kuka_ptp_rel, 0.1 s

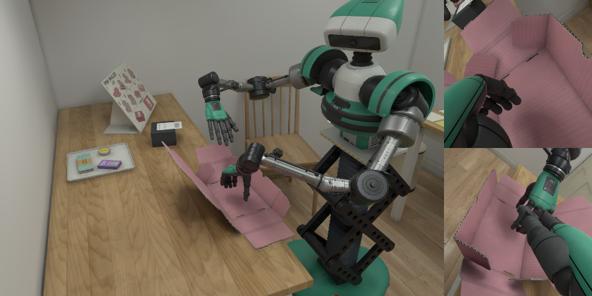R joints 56 47 -37 95 95 -87 -48, 489 -175 1005, -1 4 -100, 9 99 4, 30, tips 55 104 74, 27 144 96, 5 154 102, -18 145 97, -40 124 84. L joints 50 26 -42 87 74 -79 -45, 510 43 902, 1 -2 -100, -11 99 -2, 71, tips 15 -5 125, 21 -91 126, 4 -92 125, -13 -93 122, -28 -94 107. Torso joints 280. Base. Camera 907 963 1605, -30 -83 -47, -93 36 -2

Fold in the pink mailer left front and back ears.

R: PTP_REL {A1 -0.03, A2 0.02, A3 0.01, A4 0.12, A5 -0.02, A6 0.02, A7 0.09}
L: PTP_REL {A1 -0.52, A2 2.44, A3 2.01, A4 2.46, A5 1.29, A6 -0.79, A7 1.05}
L: GRIP(75.9)
